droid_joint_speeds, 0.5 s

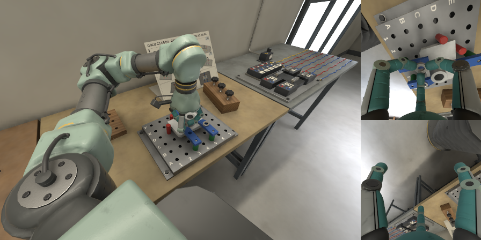R joints 121 36 -82 101 -114 141 107, 417 -174 284, 0 0 -100, 0 100 0, 142, tips 0 -82 147, 71 41 147, -71 41 147. L joints 90 60 -71 129 -127 133 109, 367 280 105, 0 1 -100, 4 100 1, 20, tips 0 19 132, 16 -9 131, -15 -9 132. Torso joints 249. Base. Head 41 43. Camera 88 55 469, 55 48 -68, 66 -75 0

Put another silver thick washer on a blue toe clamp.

[0.00, 0.00, 0.00, 0.00, 0.00, 0.00, 0.00, 0.00, 0.000, 0.000, 0.000, 0.000, 0.000, 0.000, 0.000, 0.000, 0.000, -0.07, -0.04, -0.01, 0.03, -0.04, -0.06, 0.04, 0.96, 0.000, 0.000, 0.000, 0.002, 0.001, 0.000, 0.000, 0.001, -0.002, 0.000, 0.000, 0.000, 0.000, 0.00, 0.00]
